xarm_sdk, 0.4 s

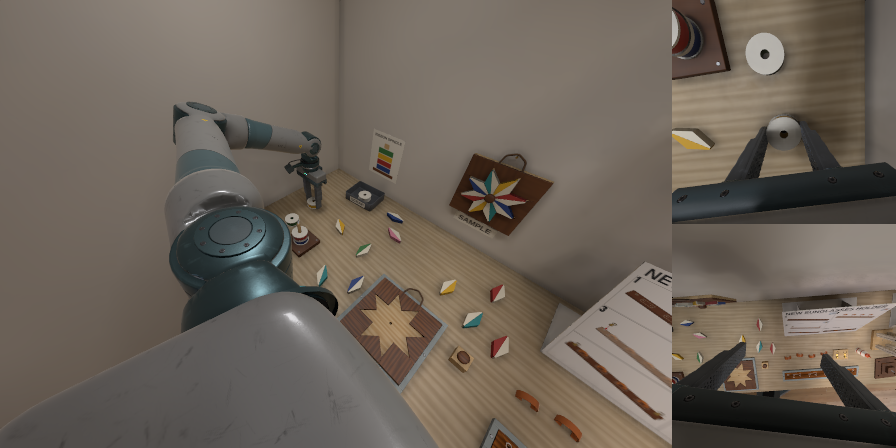R 723 -39 527, 0 0 -100, 0 -100 0, 128. L 380 748 29, 0 0 -100, -22 98 0, 54. Base. Head 60 46. Camera 96 73 658, 35 59 -73, 86 -50 0
right.set_servo_cartesian([723.4, -38.6, 527.3, 179.9, 0.2, 0.0])
right.set_gripper_position(850)
left.set_servo_cartesian([379.7, 748.3, 29.5, -179.8, -0.1, -167.4])
left.set_gripper_position(357)
base.move(0.0, 0.0, 0.0)
head.move(59.7, 46.3)

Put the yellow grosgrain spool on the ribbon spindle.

right.set_servo_cartesian([723.2, -38.9, 527.4, 179.9, 0.1, 0.0])
left.set_servo_cartesian([363.7, 729.5, 113.4, -179.8, 0.0, -173.5])
left.set_gripper_position(338)
head.move(59.5, 46.2)
